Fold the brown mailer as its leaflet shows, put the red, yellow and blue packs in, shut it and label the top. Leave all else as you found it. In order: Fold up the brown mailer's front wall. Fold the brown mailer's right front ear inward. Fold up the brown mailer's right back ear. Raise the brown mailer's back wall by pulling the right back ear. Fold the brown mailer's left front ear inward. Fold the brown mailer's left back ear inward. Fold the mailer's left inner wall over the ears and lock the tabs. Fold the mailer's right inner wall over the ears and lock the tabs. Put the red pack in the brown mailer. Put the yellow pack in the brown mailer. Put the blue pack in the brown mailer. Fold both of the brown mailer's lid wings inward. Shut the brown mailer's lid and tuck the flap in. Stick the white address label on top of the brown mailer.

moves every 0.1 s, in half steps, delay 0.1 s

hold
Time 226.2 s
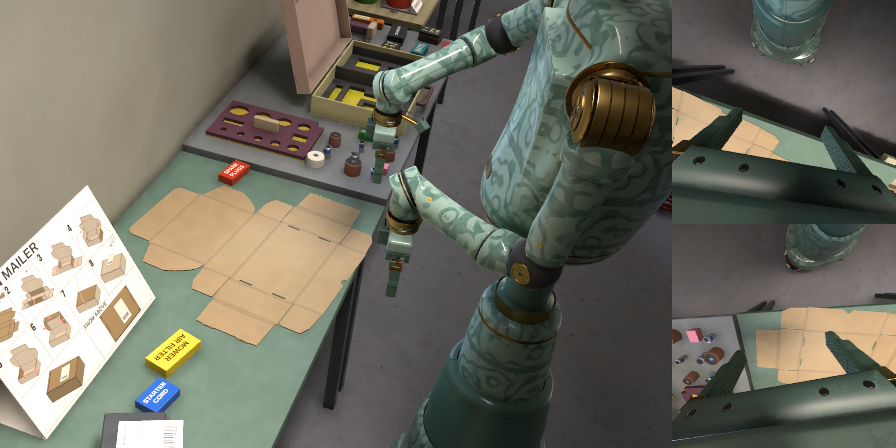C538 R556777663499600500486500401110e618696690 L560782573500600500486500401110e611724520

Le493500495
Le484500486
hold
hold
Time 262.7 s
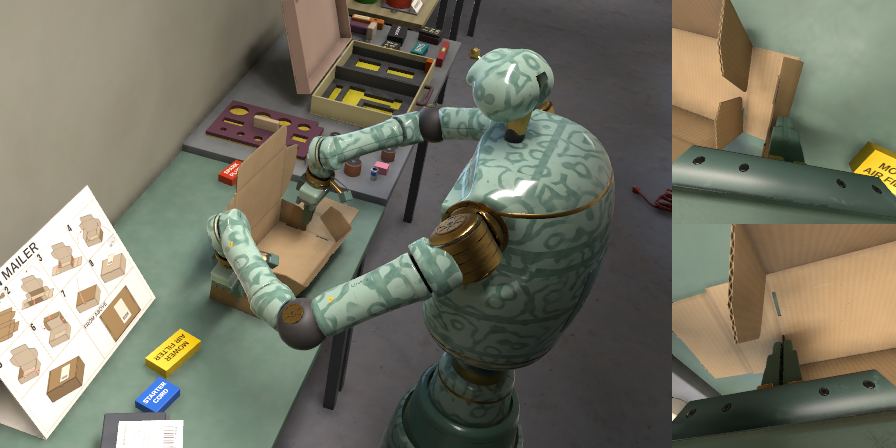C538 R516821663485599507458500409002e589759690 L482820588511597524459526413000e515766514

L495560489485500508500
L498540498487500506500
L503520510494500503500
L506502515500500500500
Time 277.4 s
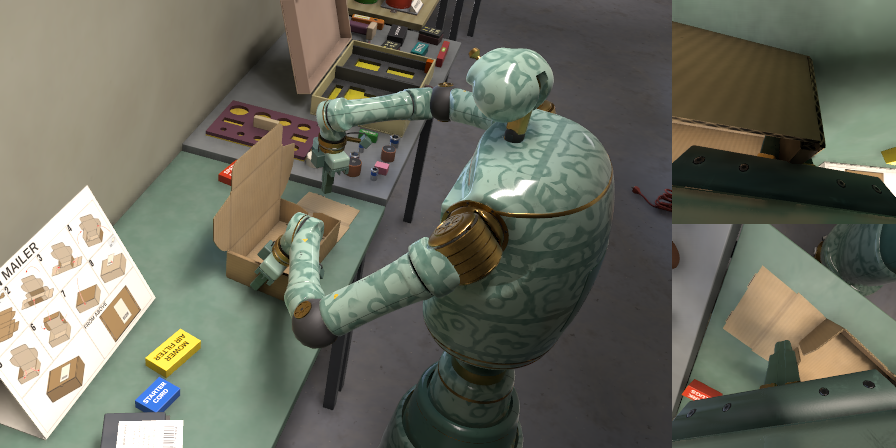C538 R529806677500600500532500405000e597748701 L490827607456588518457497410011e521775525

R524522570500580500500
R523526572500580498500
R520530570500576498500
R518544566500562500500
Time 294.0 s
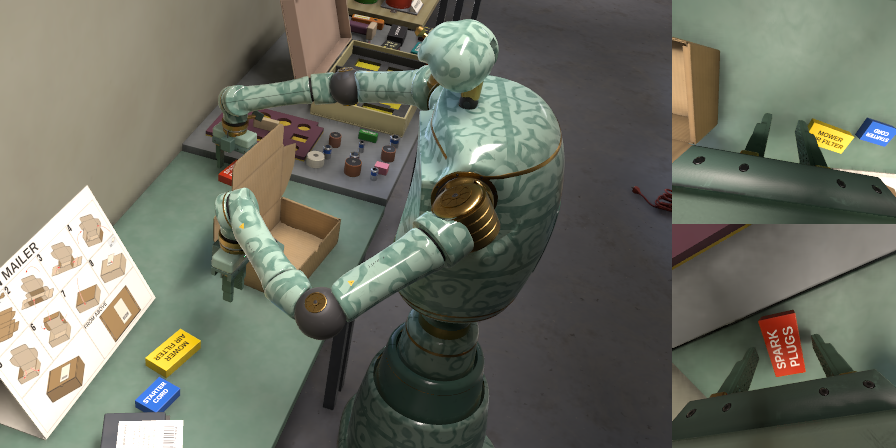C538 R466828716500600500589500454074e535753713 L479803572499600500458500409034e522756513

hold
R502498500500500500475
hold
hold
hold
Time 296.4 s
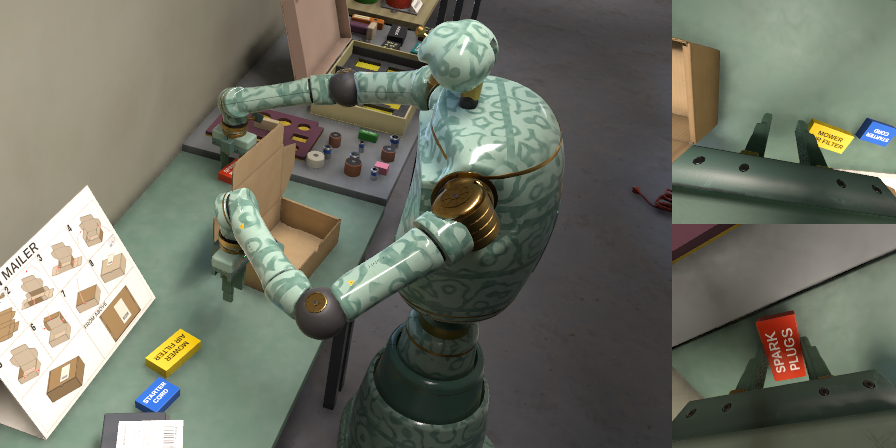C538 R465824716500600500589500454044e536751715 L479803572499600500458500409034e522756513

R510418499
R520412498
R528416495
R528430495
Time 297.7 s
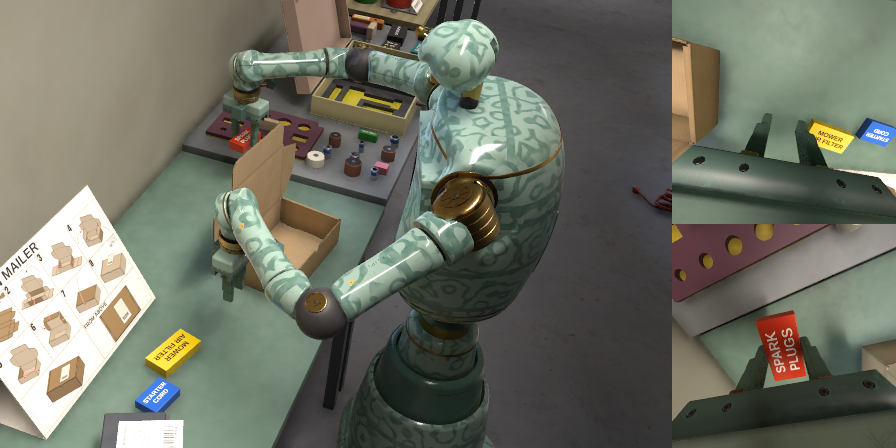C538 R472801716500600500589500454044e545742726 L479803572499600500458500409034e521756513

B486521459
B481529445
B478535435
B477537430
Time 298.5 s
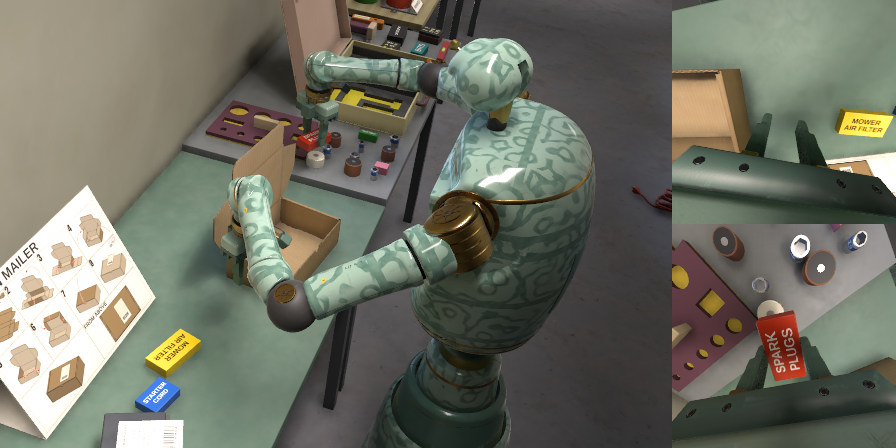C538 R525801725500600500570500428044e598742712 L486802586499600500431500427034e506756517

B491512476
hold
hold
hold
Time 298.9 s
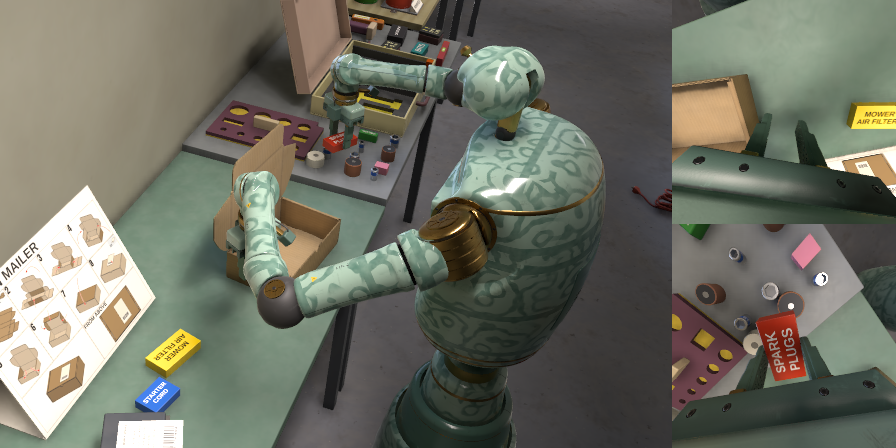C538 R535801725500600500565500424044e605742708 L488802589499600500427500432034e505756518

hold
hold
hold
hold
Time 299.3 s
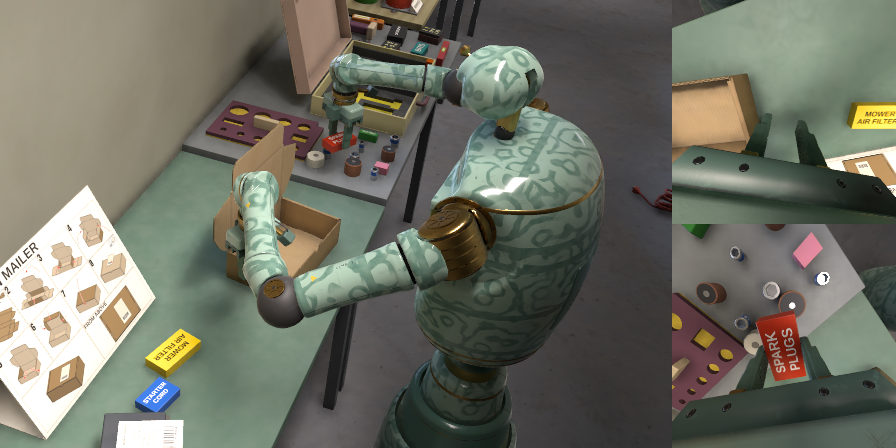C538 R534801725500600500565500424044e605742708 L488802589499600500427500431034e505756518

R493498477500512500500 L486500484500514500500
R486498451500526500500 L470498465500530500500
R475498422500538500500 L451498445500548500500
R469498407500548500500 L440500433500558500500
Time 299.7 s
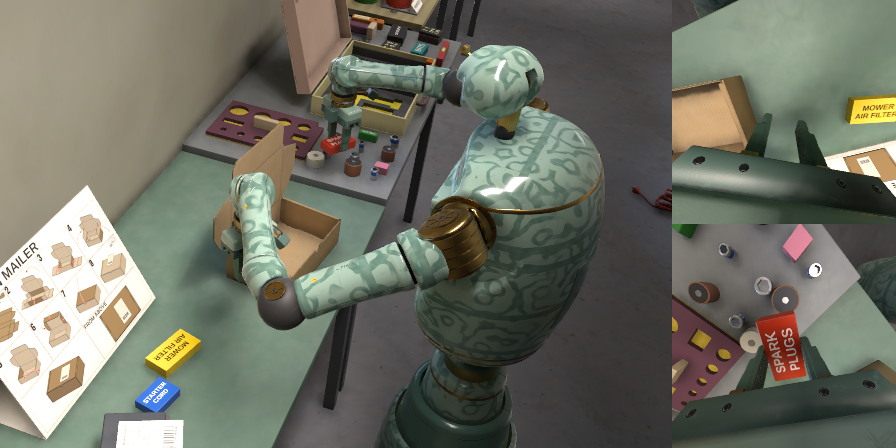C538 R532801718500600500556500417044e603742708 L483802584500600500418500442034e505756514

R466498399500552500500 L435500427500564500500
R468498397500554500500 L433498427500566500540
R468500397500554500500 L435500427500566500540e509506475
R466500397500554500500 L435502427500566502536
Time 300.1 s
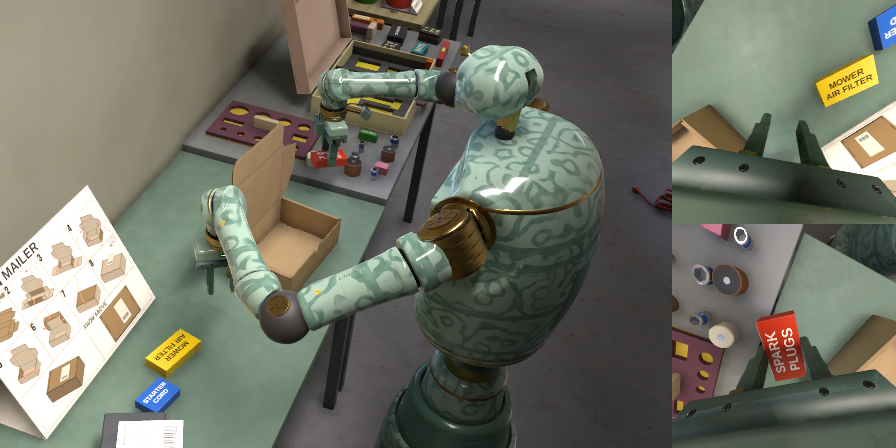C538 R526801697500600500522500402044e596742705 L470802570500600501401500484066e507757507

R466498397500554500500 L437516431498566502500
R468498397500554500500 L440530435498566502500
R468498399500554502500 L451554445500566500500
R466500399500554502500 L461568456500562500500
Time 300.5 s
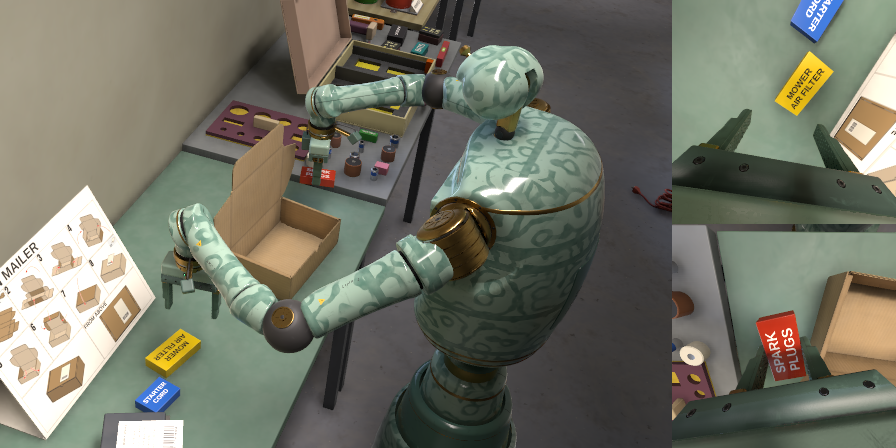C538 R519801676501600500484500401044e585741699 L457807555500600500405500531087e509759505

R466506399500544502500 L472568469498542502500
R468520405498530500500 L481554480498520502500
R477550428498516500500 L491530489
R489580455
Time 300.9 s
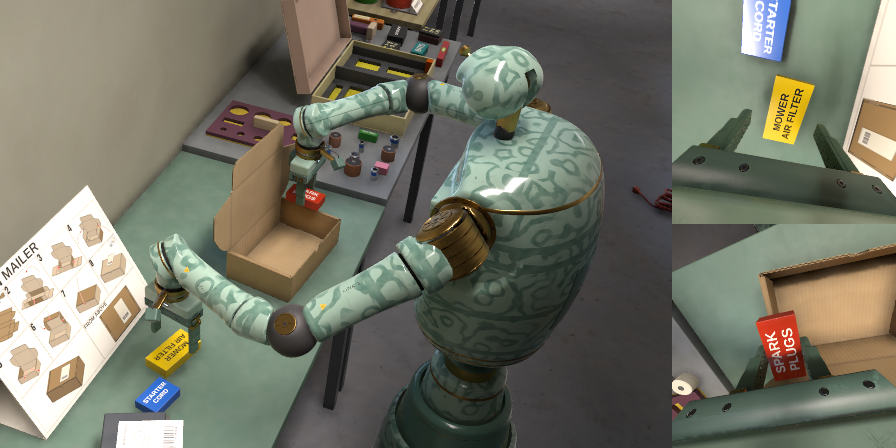C538 R512804656500600500457500410044e575743690 L451820549501600500416501554087e510763508

R498598480 L502500502500500502500
R499600494 L502498502
R500576500
R502546502
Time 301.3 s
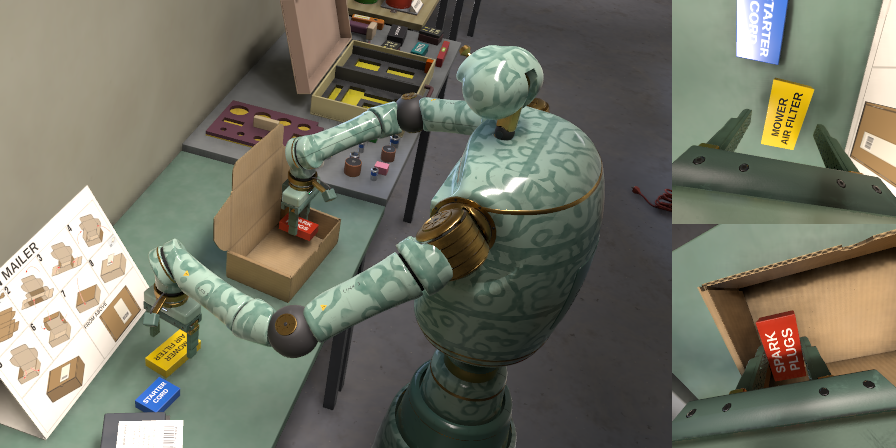C538 R511824652501600500456500410044e574754684 L451820549500600500416500554087e511763507

R502520504
hold
hold
hold
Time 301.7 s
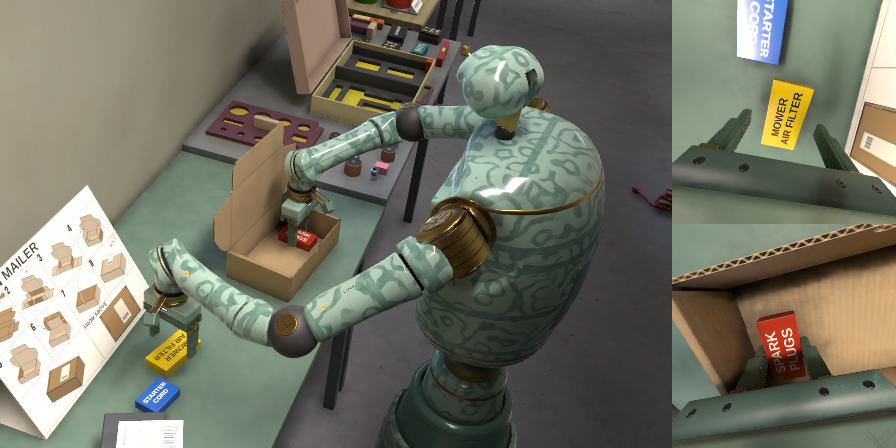C538 R511828652500600500456500410044e574755683 L451820549500600500416500554087e511763507

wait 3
L500498502
hold
hold
L502498500
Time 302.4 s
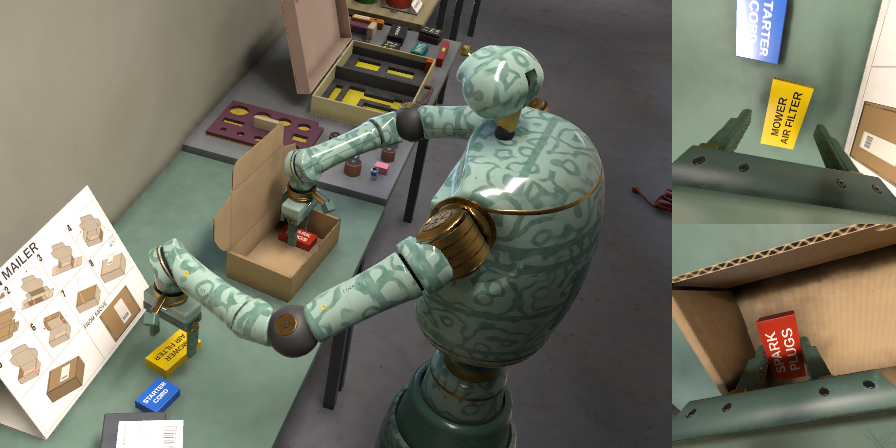C538 R511828652500600499456500410044e574755683 L451820550500600500416500554087e511763508

hold
R500500500502500500508 L500508500
L500524502
R500488500 L501536506500502500500
R502462500 L501538506
R504430498 L501528506500502500475
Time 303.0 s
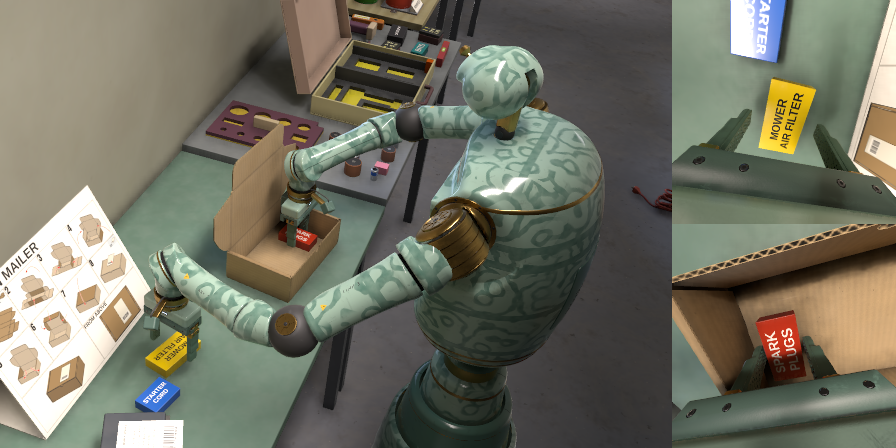C538 R511826652500600500456500410052e574754684 L451825550500600500416500555087e511765510

R504404498 L500514502
R504400498
R504414498
R504444500
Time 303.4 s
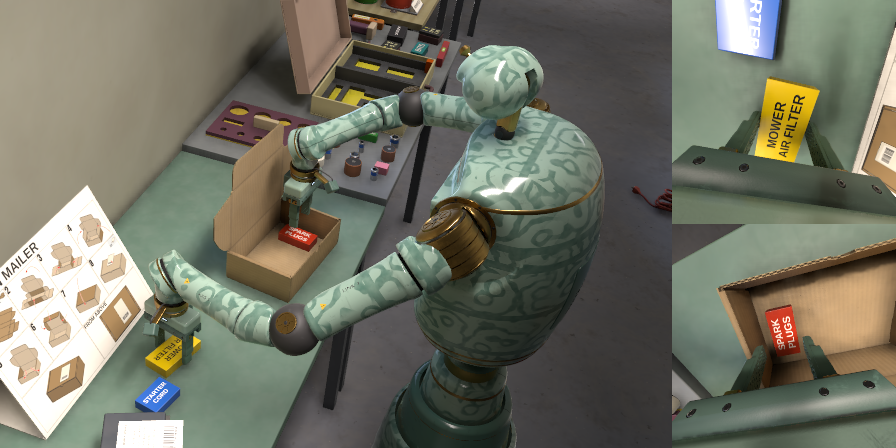C538 R512808651500600500456500410052e574743689 L451828551501600500417501555062e511765511

R502474500
hold
hold
L502498500500500500497
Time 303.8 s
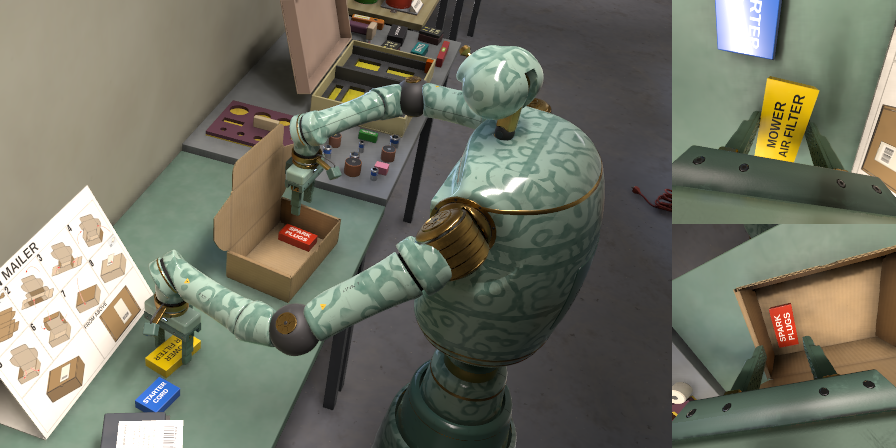C538 R512803652500600500456500410052e573741689 L451828551500600500417500555062e511765511

hold
L500498500500500500497
hold
L500500500500500502497
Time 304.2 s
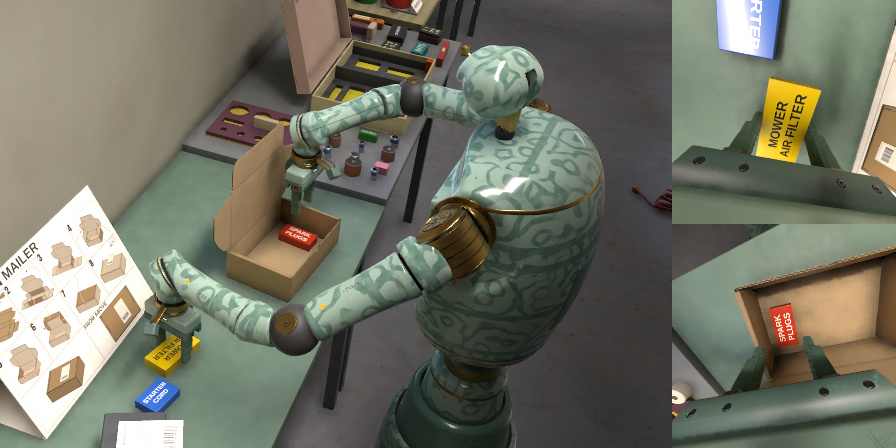C538 R512803652500600500456500410052e573741689 L451828551500600500416501555056e511765511

hold
hold
hold
hold
R510480515 L504474503
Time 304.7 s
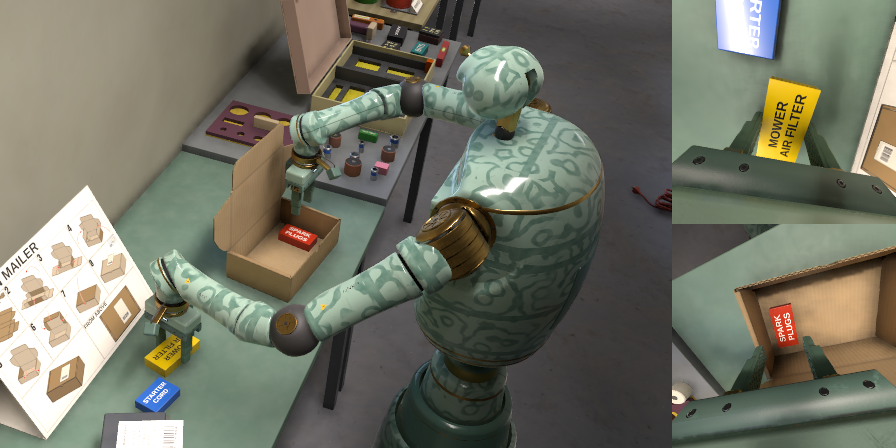C538 R512803652500600500456500410052e573741689 L451828551500600500416500555056e511766511

R520460530498496502500 L509446509500498500500
R525446543497474506500 L514412514500496500500
R530446545495450509482 L521398522500490500500
R528444545495436513500 L532400534500470500500
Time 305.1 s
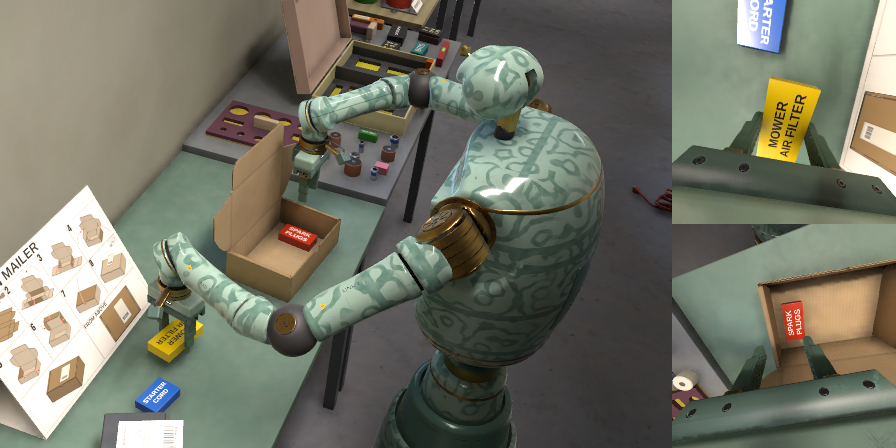C538 R516793659496600498473497404048e581738697 L454813554499600500415500552056e510761507

R527446543494430515500 L546414551500450498500
R527446543494426515500 L562444567500438498500
R523446544494424515500 L574474580500436498500
R509446543494426515500 L581494585502436498500
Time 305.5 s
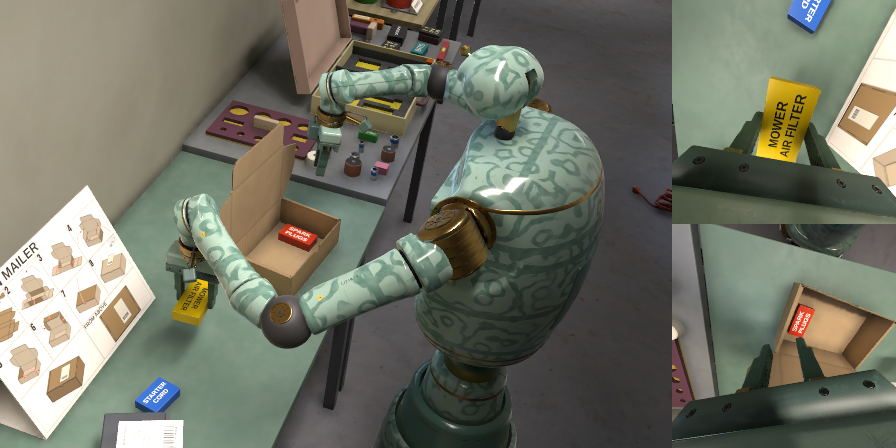C538 R521782668488599490525493403034e593736705 L465801566499600499401499515056e507757508

R493444539494426515500 L581498587502436498500
R470448532494426515500 L581500587500436498500
R452456524496426515500 L579500591500436498500e493502555
R438472520496426515500 L572500594500436500500
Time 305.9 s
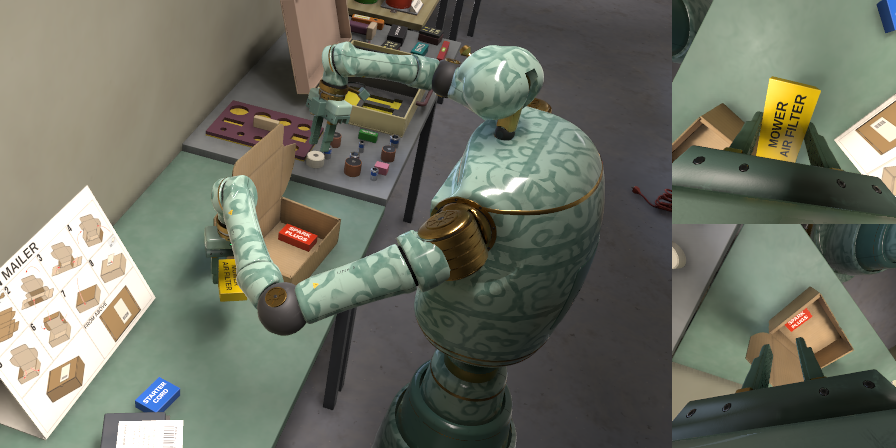C538 R516771675486597478571494430034e592735705 L482801585500600500405500470056e505756517

R433484516496432515500 L564500599500436500500
R435504516497458508500 L555498602500436500500
R445516513500484504500 L547498605502438500500
R467516508 L545498607502438500500e510492600
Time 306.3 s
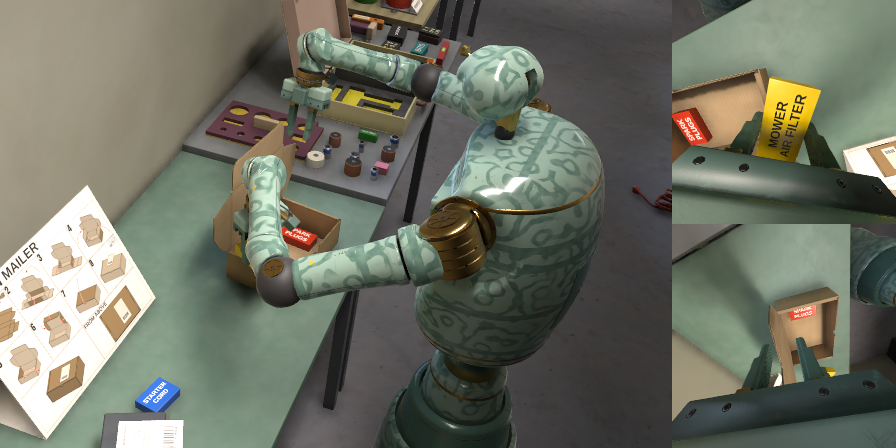C538 R503771679489595471590497457034e580736697 L493801606500600499427499431056e504754535

R488506501 L543498608502440500500e518494603
L545502609500452500500
L541512604502470500500
R500500500500500500500 L532544583502486500500
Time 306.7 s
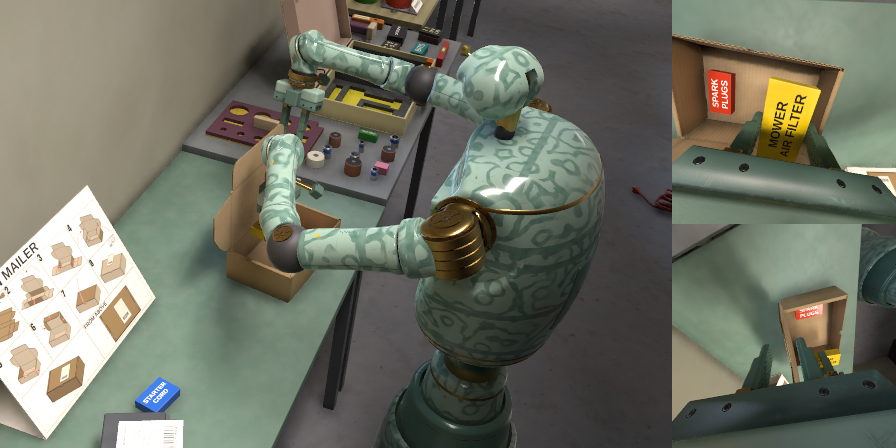C538 R502772679488595472590498456034e579736696 L502802628501600499454499411056e509752556

L523578558
L514604529
L505608507502500502500
L500584498
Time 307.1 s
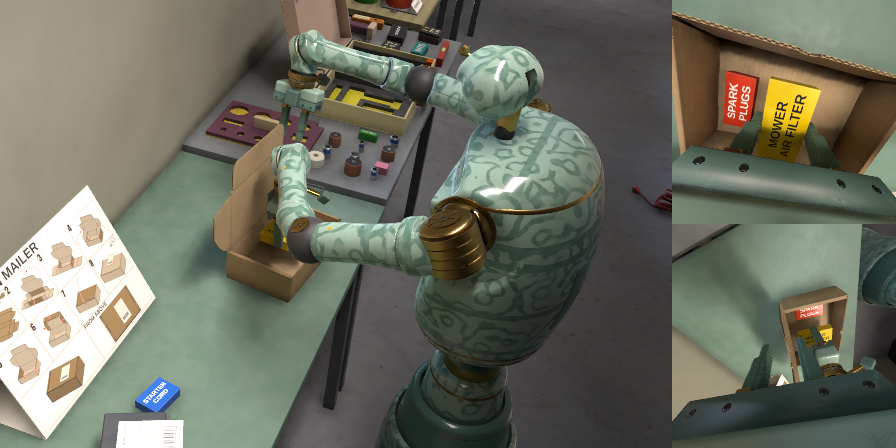C538 R502772679488595471590498456034e579736696 L505820636501600499457500410056e517760565

L500552496
L500524496
hold
L498502498
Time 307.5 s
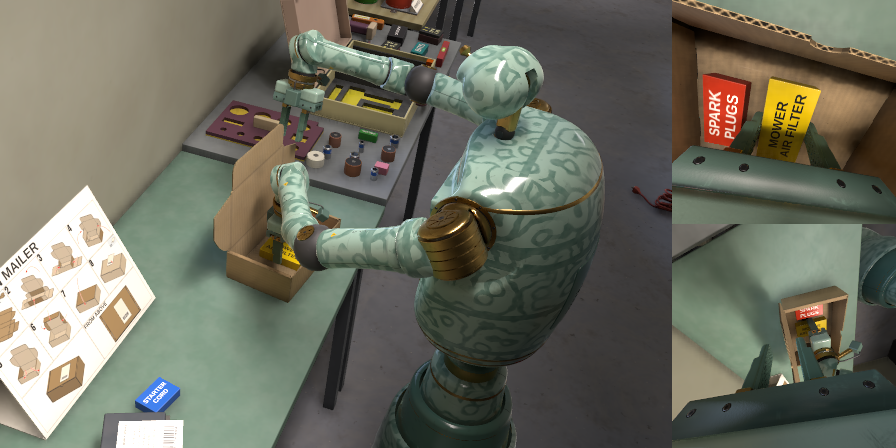C538 R502772679488595471590498456034e579736696 L505827636500600500457500410056e520763566

hold
hold
L500500500
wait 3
L500500498500500500507
hold
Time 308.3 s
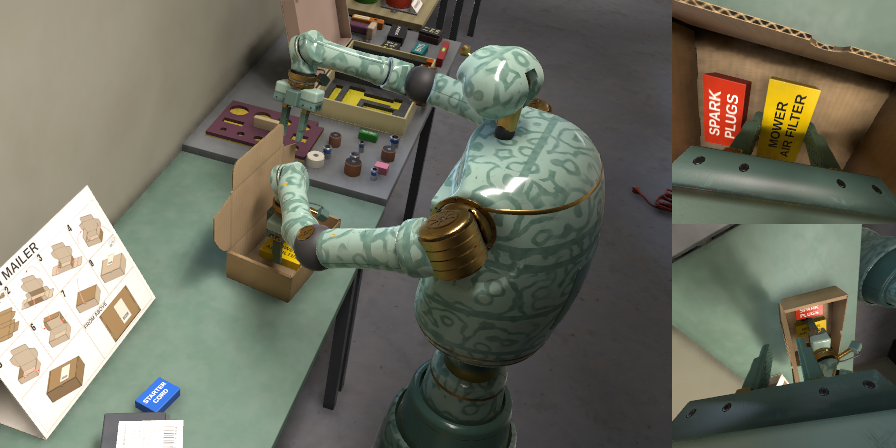C538 R502772679488595471590498456034e579736696 L505827636500600500457500410056e520763566

L500498500
L502478500
L500452498
L498422496
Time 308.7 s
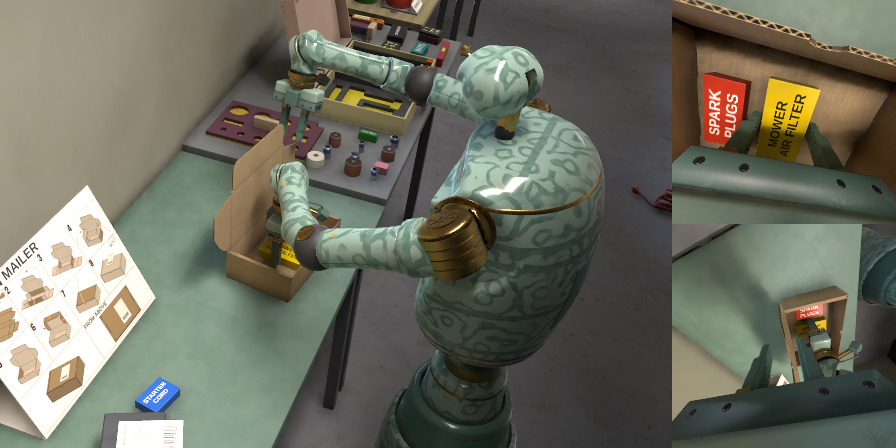C538 R502772679488595471590498456034e579736696 L505825636500600500457500410063e518761565

L499400494
L486402471
L473422441
L457454412498504498500
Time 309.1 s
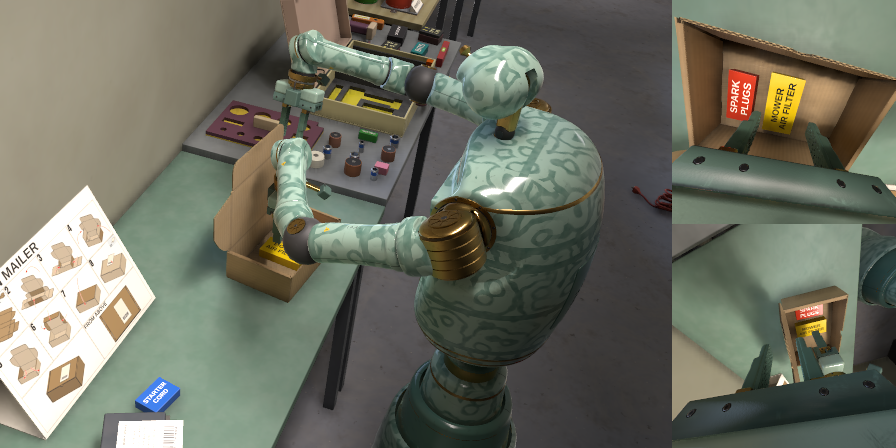C538 R502772679488595471590498456034e579736696 L503806632500600501457500410063e510754558

L452480399498512498500
L449496393500526500500
L449500391500540500500
L449500391498550498500
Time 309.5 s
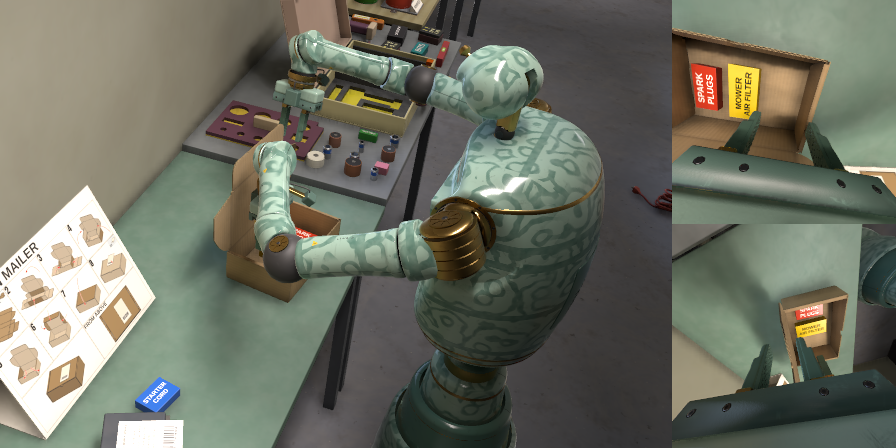C538 R501772679488595471590498456034e579736696 L493802612499600501445500416063e504754537

L449500391498552498500
L449502391500552500500e503510411
L449500391500552500519e510510414
L449500393498552500500
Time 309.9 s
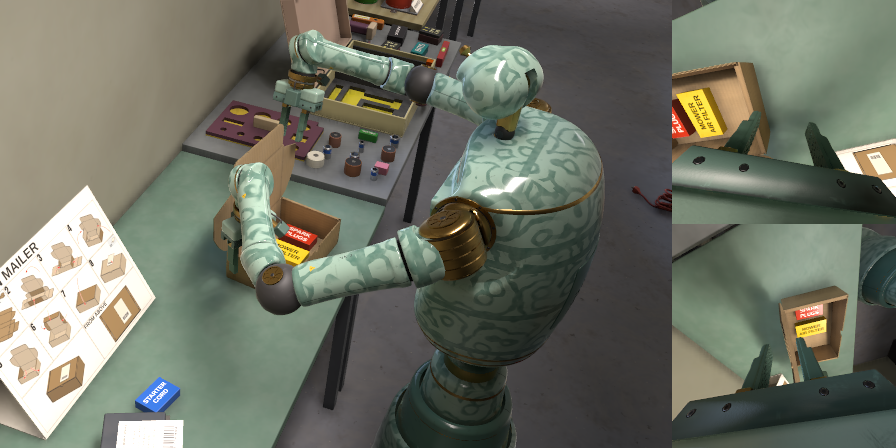C538 R501772679488595471590498456034e579736696 L482802590500600501419500442063e505756518

L449500393498552500500
L449500393498550500500
L449498393500550500500
L449498395500552500500
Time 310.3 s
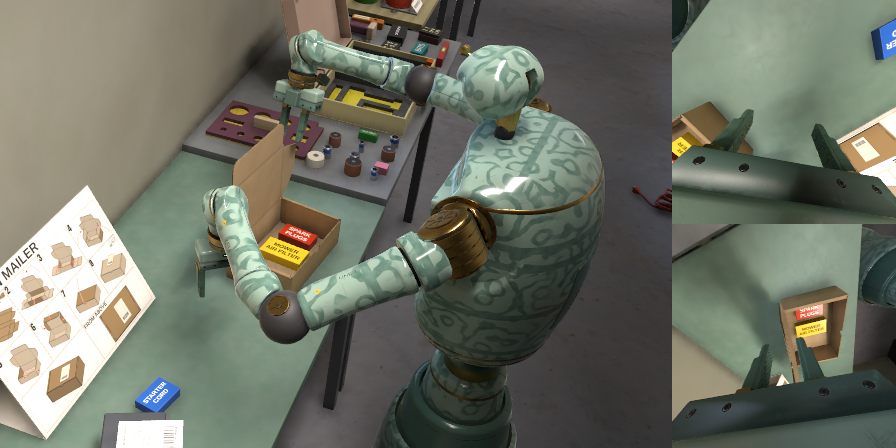C538 R501772679488595471590498456034e579736695 L472802567500600500403500475082e508755503

L449500395500552500500e520500447
L449500395500552502500
L449500395498552502500
L449506395498552502500
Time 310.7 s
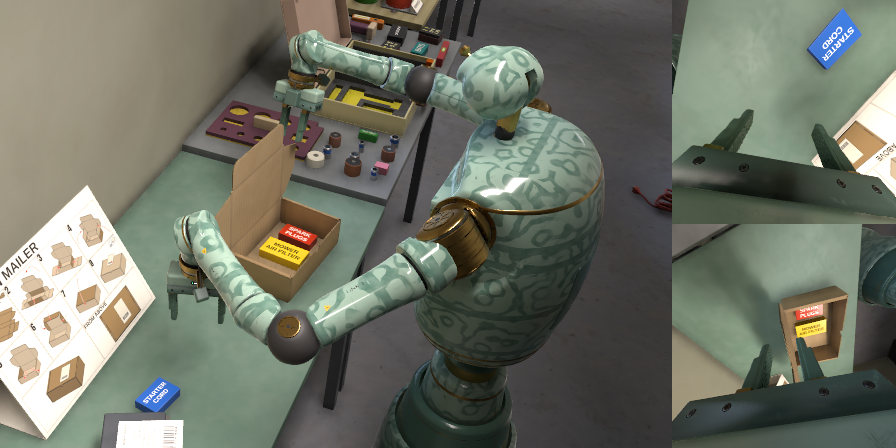C538 R501772679488595471590498456034e579736696 L461802545500600501401500512082e512754493

L452518399500552500500
L457544410500544500500
L465572428498532502500
L476580449498520502500
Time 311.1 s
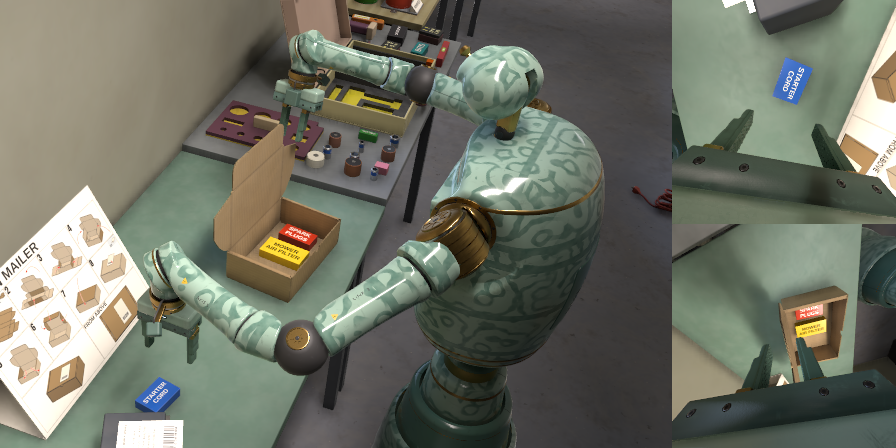C538 R502772679488595471590498456034e579736696 L451809526501600500410501544082e515756490

L484566466
L492540483
hold
hold
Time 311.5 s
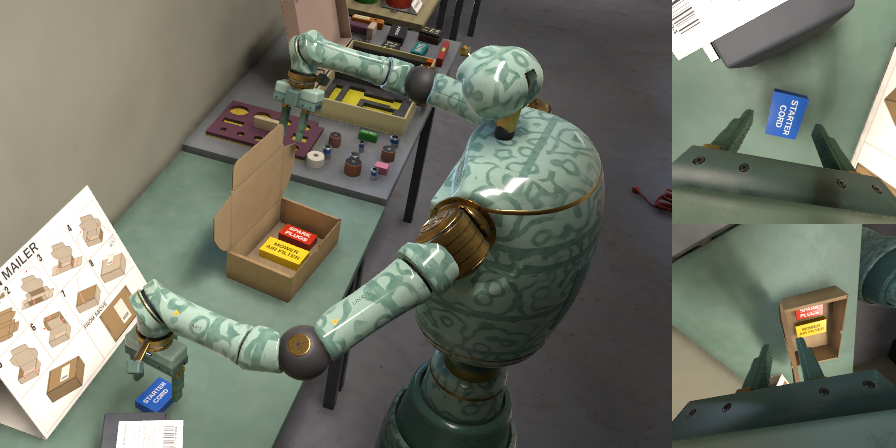C538 R501772679488595471590498456034e579736696 L448820519500600500413500549082e515759492

hold
L500514504
L499530506500502500500
L499538506
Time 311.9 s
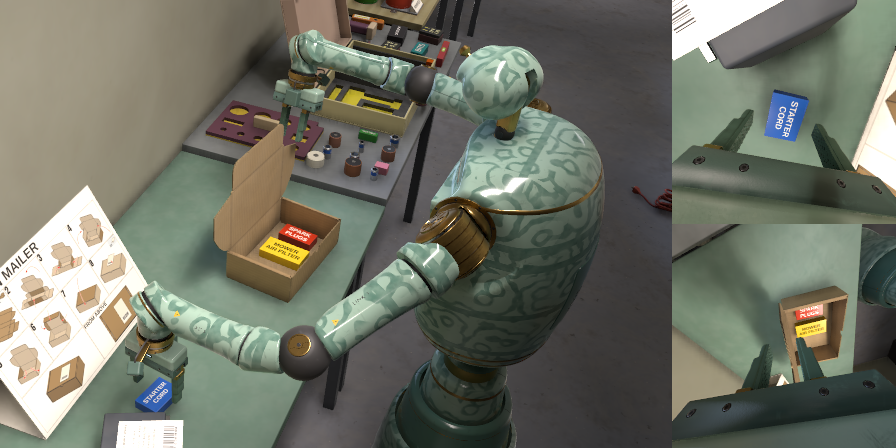C538 R502772679488595471590498456034e579736696 L448822520500600500413500549082e515760493

L499534506500502500500
L500520504
hold
hold
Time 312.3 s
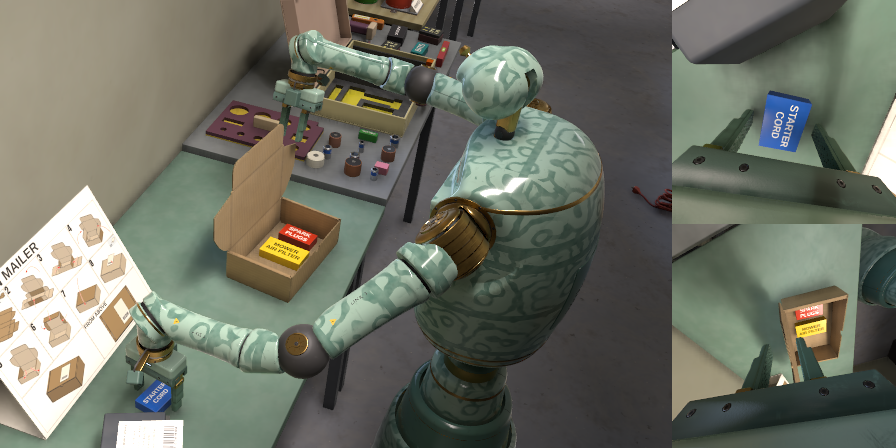C538 R501772679488595471590498456034e579736696 L448828521500600500414500550082e515762495

L500498498500500500475
hold
hold
hold
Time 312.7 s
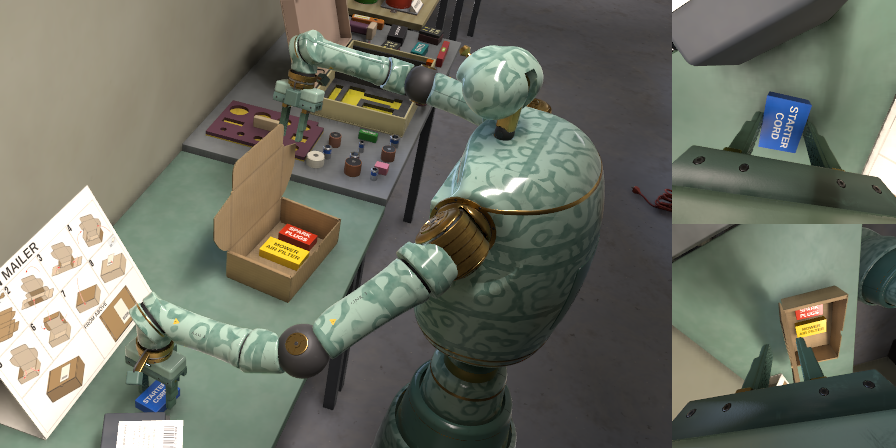C538 R502772679488595471590498456034e579736696 L448828521500600500414500550057e515762495

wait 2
L502500500500500500497
hold
L502498500500500500497
L500498500
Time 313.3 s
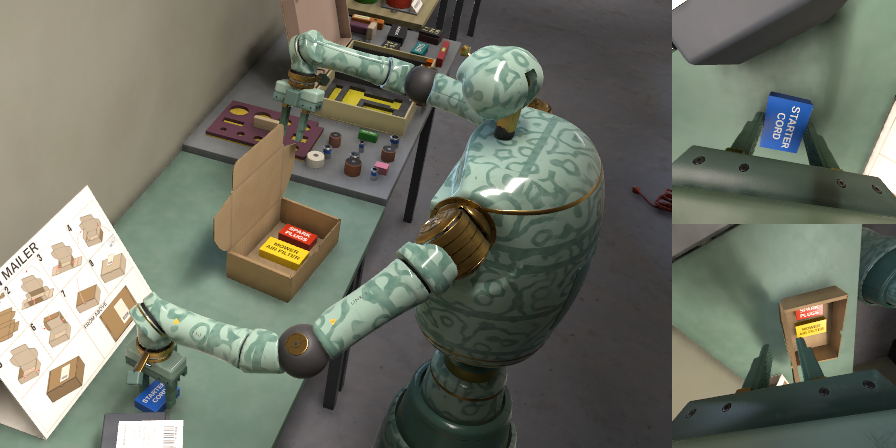C538 R502772679488595471590498456034e579736696 L448828521500600500414500550052e515762495

L500498500500500502497
hold
L502498500500500500500
hold
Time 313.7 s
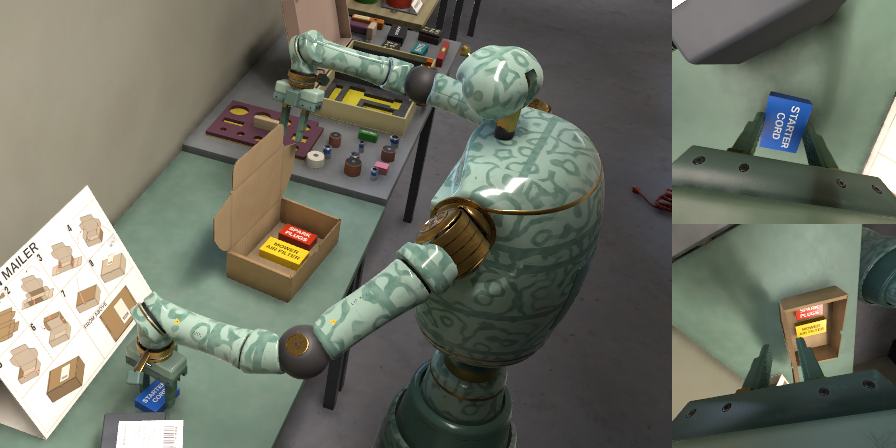C538 R502772679488595471590498456034e579736696 L448828521500600500414500550052e515762495

hold
hold
L502474504
L505448509
L508418517
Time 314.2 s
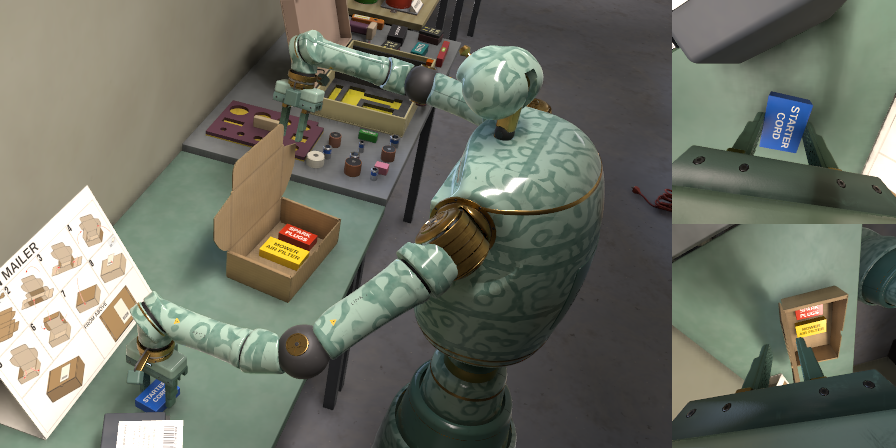C538 R501772679488595471590498456034e579736696 L448825521500600500414500550052e515761493

L513402525500496500500
L521400540500476500500
L529412557500456498500
L540444578502446498500
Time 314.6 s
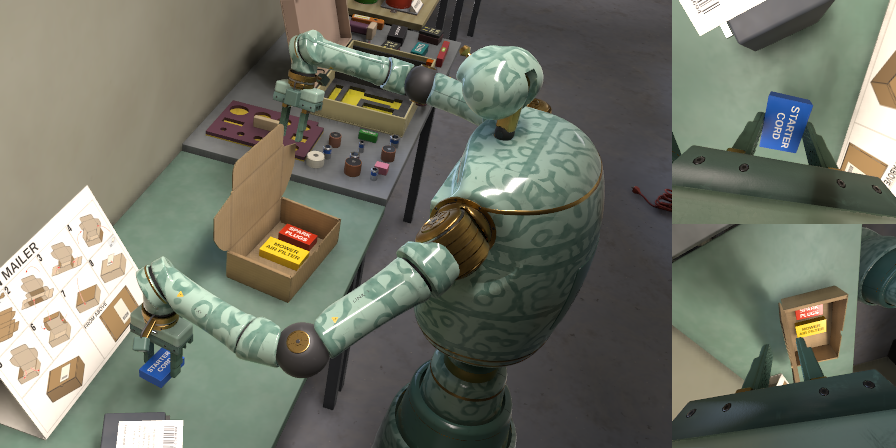C538 R502772679488595471590498456034e579736696 L452806528499600500409499541052e513754490

L547472593502444498500
L552492600500442498500
L553496602500442498500
L553500604500444500500
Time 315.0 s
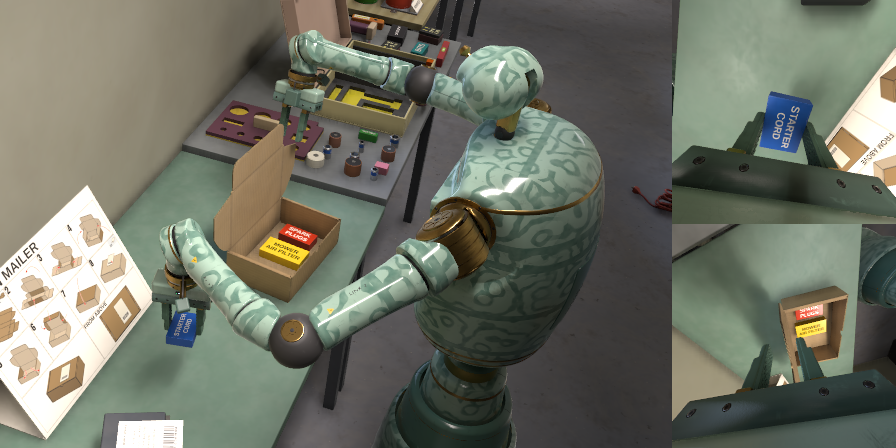C538 R501772679488595471590498456034e579736696 L461801546500600499400500501052e510753495

L553500602502444500500
L552500600502442500500e485508556
L550498601502442500500e483506562
L551498603500444500500e484504568
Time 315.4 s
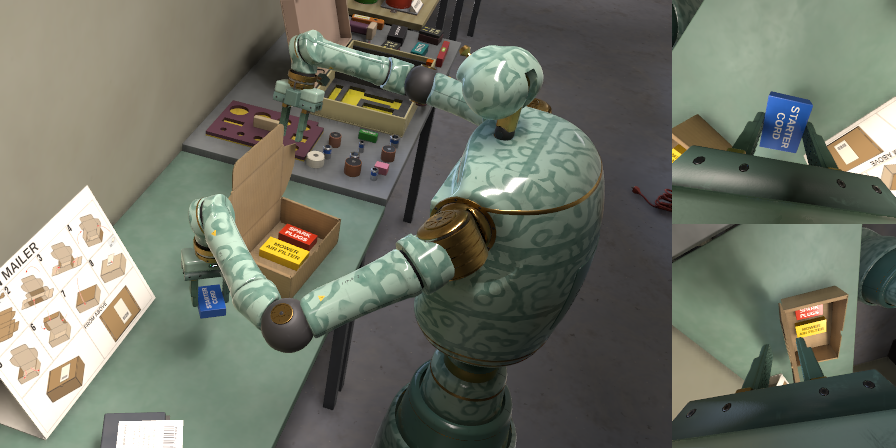C538 R501772679488595472590498456034e579736695 L471801568500600500408500462052e507755507

R502500500 L552498600500444498500
L552498600500442500500
L552498600502442500500
L550498601502444500500
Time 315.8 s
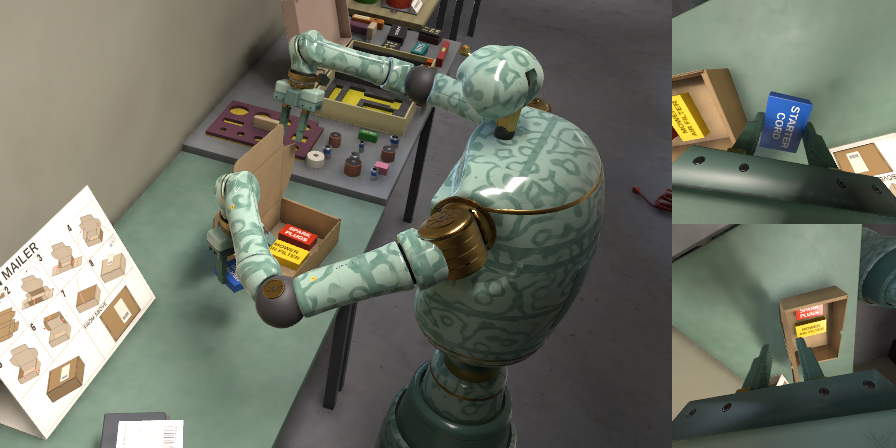C538 R502772679488595472590498456034e579736696 L482801589500600499430499428052e503754522

L550500601500448500500
L550504601500464500500e509502590
L550514595502482500500e518512586
L541546574e528530567
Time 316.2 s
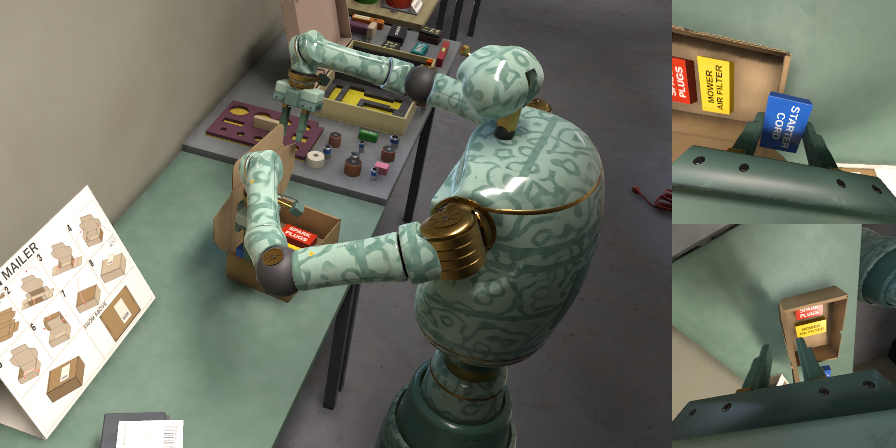C538 R502772679488595471590498456034e579736696 L492801610500600499456500410052e504754541

L526580549
L513604523
L505606505
L502582496
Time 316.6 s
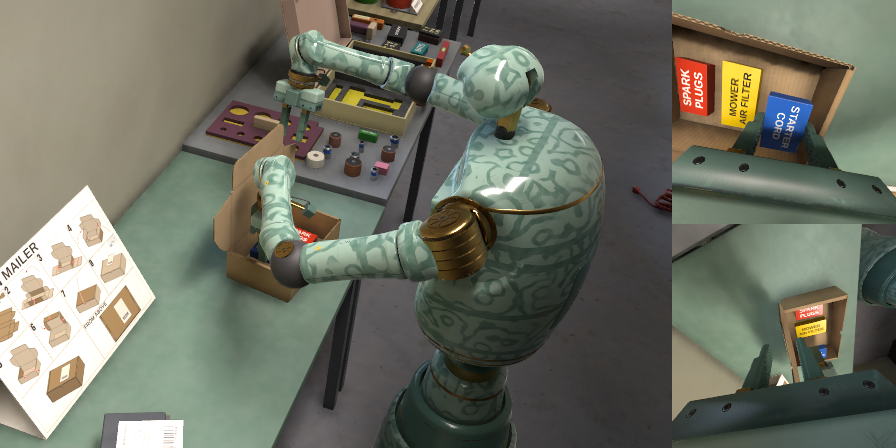C538 R502772679488595471590498456034e579736696 L496818620501600500457500410052e511763549

L500550496500502502500
L498522496
hold
hold
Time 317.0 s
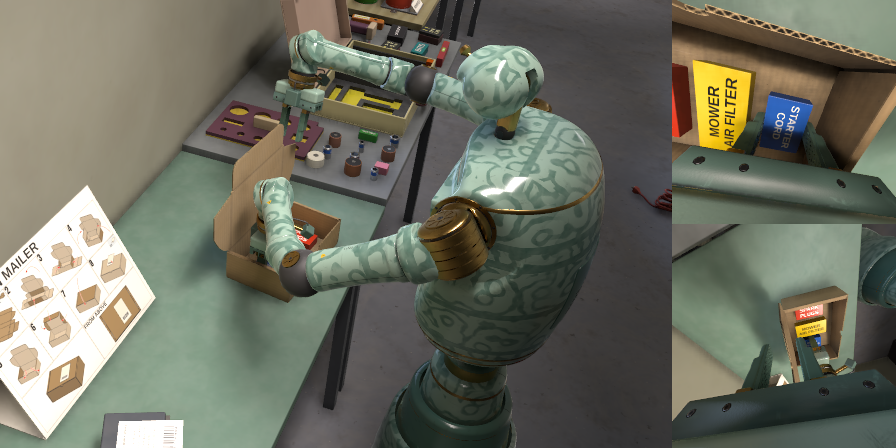C538 R502772679488595471590498456034e579736696 L497827619500600500456500410052e513766549

L500502496500500500507
hold
hold
hold
